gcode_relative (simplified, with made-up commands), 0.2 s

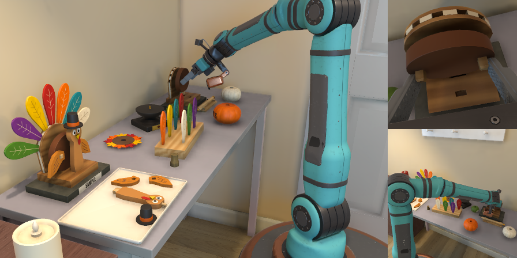R 639 -427 119, 70 -4 -71, -6 -100 0, 87. Base. Camera 109 1137 556, 28 -88 -37, -95 -31 2

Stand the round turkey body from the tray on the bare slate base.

G91 G1 X-0.2 Y-0.4 Z-4.6 A0.0 B0.0 C0.0 S76.6
